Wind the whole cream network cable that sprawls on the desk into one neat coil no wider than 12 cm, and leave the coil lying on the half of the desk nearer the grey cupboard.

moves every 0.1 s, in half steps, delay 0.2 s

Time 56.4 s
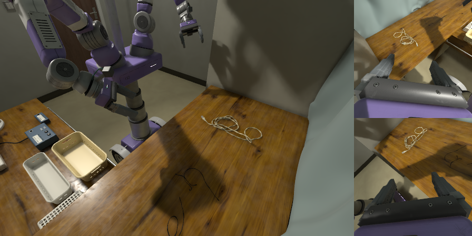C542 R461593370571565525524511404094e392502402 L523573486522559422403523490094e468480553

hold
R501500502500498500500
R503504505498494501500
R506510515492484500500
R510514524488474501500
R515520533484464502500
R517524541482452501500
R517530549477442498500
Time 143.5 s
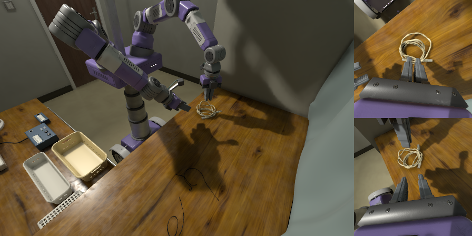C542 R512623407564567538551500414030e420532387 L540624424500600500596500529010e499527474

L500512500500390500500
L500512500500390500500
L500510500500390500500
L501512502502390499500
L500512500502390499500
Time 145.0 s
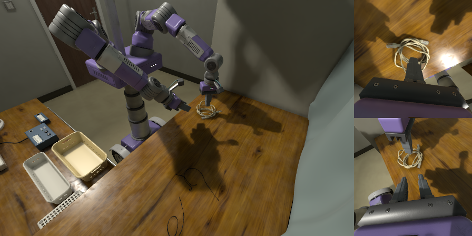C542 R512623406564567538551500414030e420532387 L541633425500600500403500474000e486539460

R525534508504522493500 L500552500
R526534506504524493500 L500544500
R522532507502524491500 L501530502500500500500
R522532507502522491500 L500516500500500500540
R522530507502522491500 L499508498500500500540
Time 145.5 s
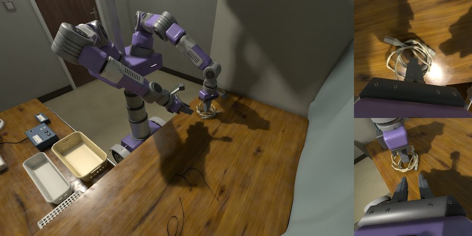C542 R517629408572563529537500407030e417545384 L541645425500600500415500448000e487547459

R520530505502522493500 L499504496500500500540
R516524504503518495500e488564503 L501500496500500500540
R511516503503512495500e497544505 L501500498500500500540
R507508502e497526503 L502500499
R502504501499502498500e496510501
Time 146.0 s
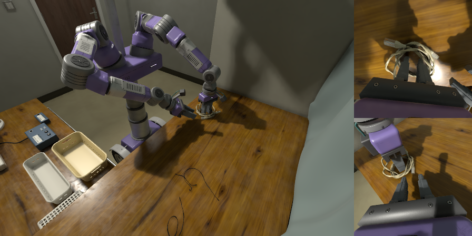C542 R523637410581557515518500402030e413566383 L541647424500600500415500447030e487549459

Re498504501
R500500500
hold
hold
R511508493499486498496
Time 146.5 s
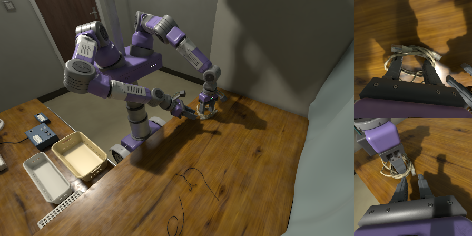C542 R523639410582556513515500401030e412570383 L541647424500600500415500447054e487549459

R522516488501472498500
R526518489501468496500
R528516495501468496500
R526514504501470496500
R525510510501474496500
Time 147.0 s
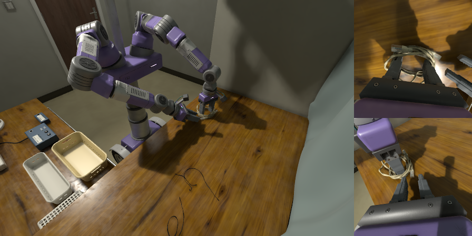C542 R527641408581554524528500404030e419568384 L541647424500600500415500447054e487549459

R524506514501484498500
R522504513 L500500500500504500500
R516500506 L500500500500518500500
R510500499 L498500499500532500500
R509498494 L493502498501542502500
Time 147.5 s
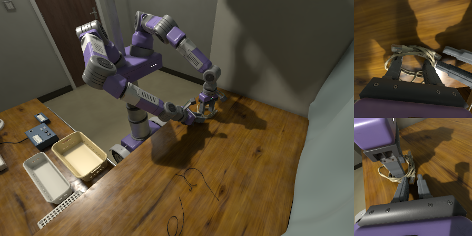C542 R534644410575551541548500413026e429569388 L541647424500600500414500448054e487549459

R510498489500502500500 L492502500501544502500
L492502502501542502500
R508500492498504499473 L490504503503540503500
R502502501500502500500 L498500501500524500500
L500500500500508500500
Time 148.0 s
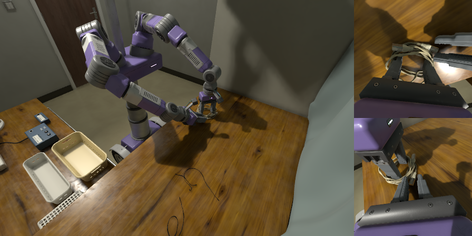C542 R535643410574551543550500413026e431569389 L541647424501600500403500476054e489548460

hold
hold
hold
hold
hold
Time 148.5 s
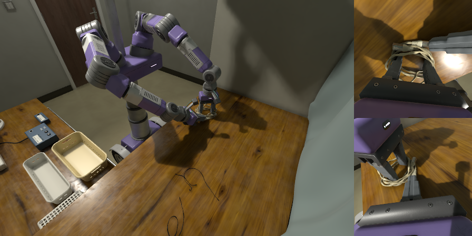C542 R536644409575552542549500413000e431569389 L541647424500600500401500490054e489548460

hold
hold
hold
hold
R500500500500500500523
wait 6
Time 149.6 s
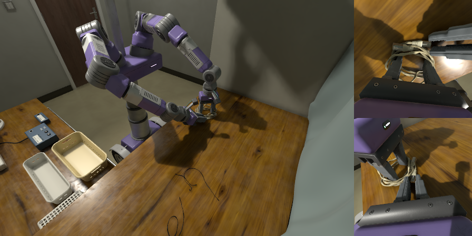C542 R536644409575551542549500413023e431569389 L541647424500600500401500490054e489548460

hold
R501502502500504500500
R499502504500512500500
R502500506500514500500
R510500508
R516500506500494500500
R519500503500482500500
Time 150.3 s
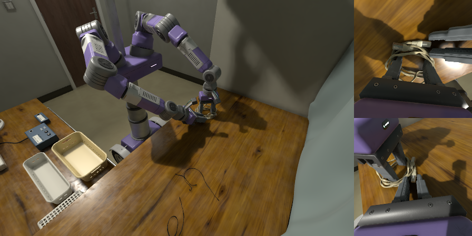C542 R536644410578552537543500410023e429570388 L541647424500600500401500490054e489548460

R520500499500476500500
R520500497499472498500
R514500498499478498500
R508500500500490500500
hold
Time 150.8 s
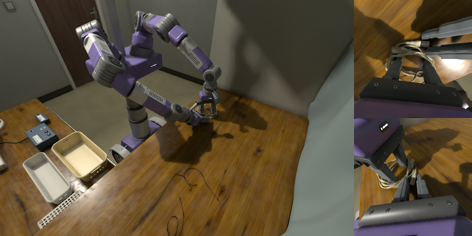C542 R539644410571552548556500417023e438570392 L541647424500600500401500489054e489548460

hold
L496502499
R502500501500510500500
R499500502500524500500
R497500503500534500500
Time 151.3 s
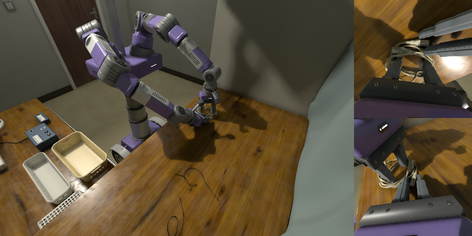C542 R540644410569552551560500420023e440570394 L541647424500600500401500489054e489548460

R499500504499538498500
R504500507499532498500
R510500508502522499500
R514500507502514499500
hold
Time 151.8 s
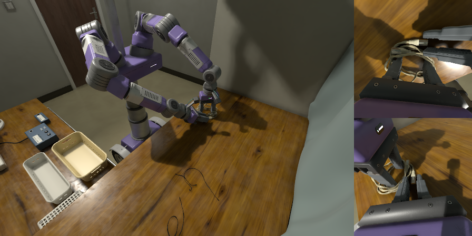C542 R539644410580552530535499406023e431571389 L541647424500600500401500489054e489548460

R509500504500502500477
hold
hold
hold
hold
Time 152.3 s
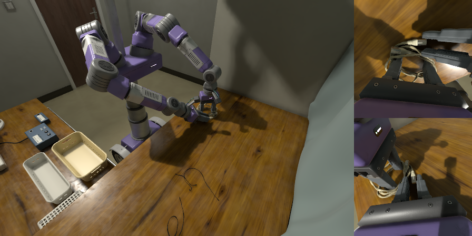C542 R540644411581552527531500405023e430572389 L542647424501600500401501489054e489548460

hold
hold
R507500502
hold
hold
hold
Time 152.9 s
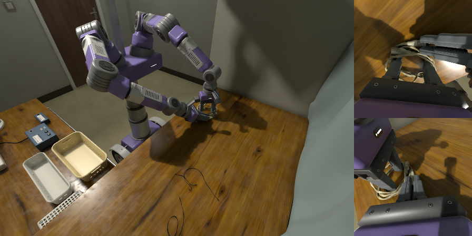C542 R540644411581552526531500405011e430572389 L541647424500600500401500489054e489548460

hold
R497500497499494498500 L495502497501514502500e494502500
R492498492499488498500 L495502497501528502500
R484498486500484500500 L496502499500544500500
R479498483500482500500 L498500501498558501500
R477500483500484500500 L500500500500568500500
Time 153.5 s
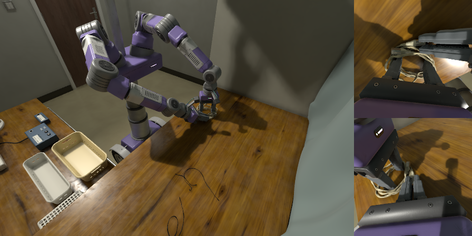C542 R539644410581551530535499406011e430571389 L541647424500600500400500499055e489549460

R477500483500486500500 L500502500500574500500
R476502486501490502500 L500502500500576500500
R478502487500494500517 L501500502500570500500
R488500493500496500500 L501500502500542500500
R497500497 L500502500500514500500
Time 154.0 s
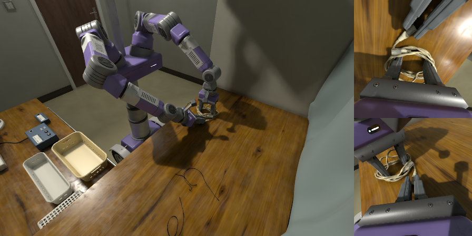C542 R533643406576552540547500412013e429568388 L541647424500600500418500558055e492546462

hold
hold
R500500500 L500500500500500500500
hold
hold
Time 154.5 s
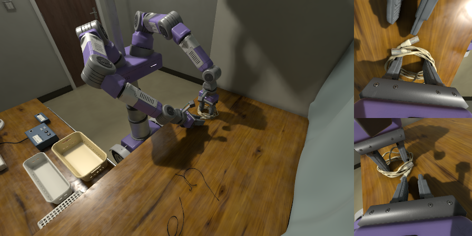C542 R532644405575552541548500413030e429568387 L541647424500600500431500572055e492546463

R494498502500514500492 L500502500500500500490
R487496505500528500500 L502502499500494500490
R482496509500534500500 L500500500500456500490
R484498510500534500500 L501500502500414500490
R487500512500532500500 L501500502500396500490
R490500517500532500500 L502500501500402500525
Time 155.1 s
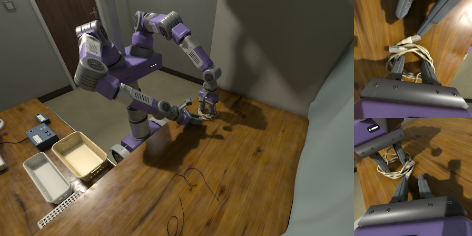C542 R529643406581552528533500406026e421570385 L541647424500600500422500562044e492546462

R495500520500534500500 L502500501500438500500
R497502521500534500500
R495502522500534500500 L501500502500496500500
R495502520499532498500
R497500511499520498500
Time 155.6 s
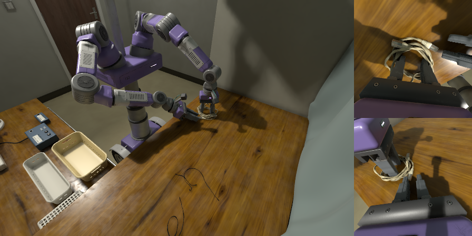C542 R527643410585552505506500400022e410587388 L541647424500600500400500501041e490548461

hold
hold
hold
R497502505499508498500 L502500501500536500500e500502500
R492502508499516496500e496528517 L502502501500570500500
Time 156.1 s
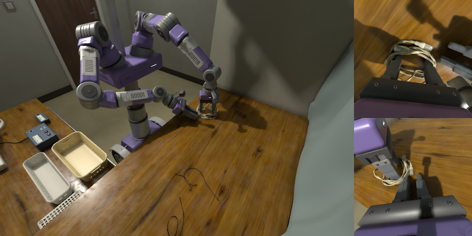C542 R526643413585551489488500401022e408597392 L541647424500600500400500500058e490547461

R490500509499518496500e500524515 L500502500500582500500
R491498506499518496500e504514509 L498500499500578500500
R495500505 L500500500500550500500
hold
hold
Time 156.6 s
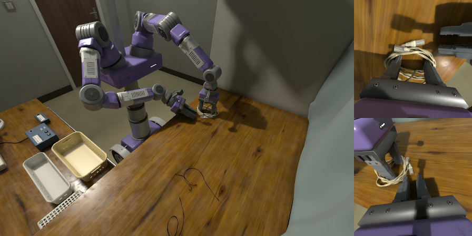C542 R524643415585549478475500403022e408602395 L541647425500600500415500553059e491547462

R500500500
R502500499
R515502496500494500500e518478489
R531504492500490500500e532462481
R532504490e532470488
R527502493
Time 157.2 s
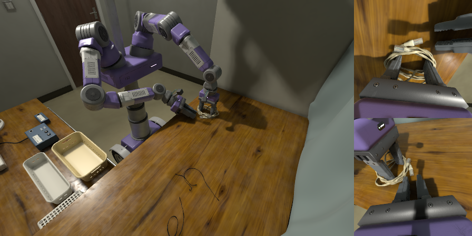C542 R526643415585548479476500403022e410601395 L541647425500600500419500559059e492546462

R524500496500498500500
R522500496
R521500493
R519500493
R513500495
